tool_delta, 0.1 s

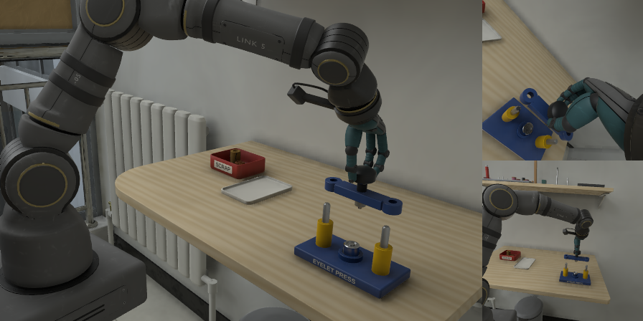R 199 240 679, 0 100 0, 74 0 67, 32, tips 13 14 105, 18 57 105, 3 59 106. Base. Camera 1255, 1 32 95, 100 -2 0

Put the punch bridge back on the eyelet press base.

R496483508501500500486t501522495i499487496m501491497 B500500500
